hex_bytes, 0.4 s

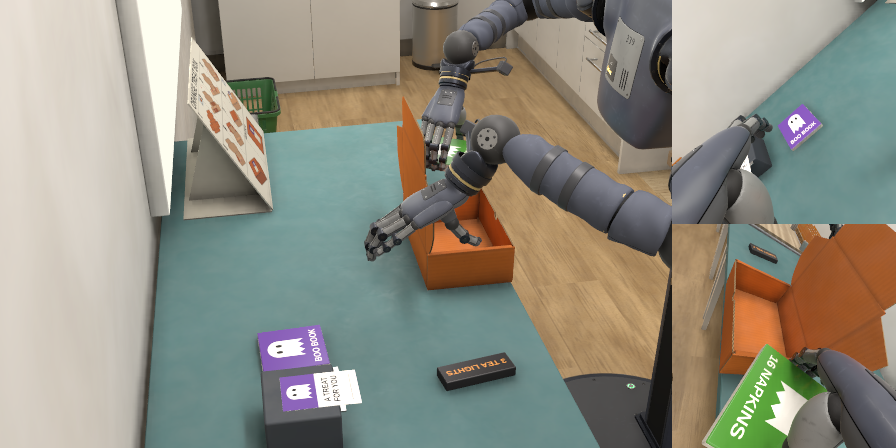R 206 837 1735, 1 100 0, -42 0 -91, 96, tips 15 -20 119, 21 115 119, 4 114 121, -12 114 118, -28 106 101. L 107 764 1229, 0 100 0, 100 0 6, 96, tips 15 37 106, 21 -129 107, 4 -130 108, -13 -131 104, -30 -123 86. Base. Camera 952, -2 50 87, 100 4 0

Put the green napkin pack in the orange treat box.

A37BCC7DB8047F853D000800800800800800800800800800800800800800800800800800800800800800000800800800800800800800800800800800800800800800800800800
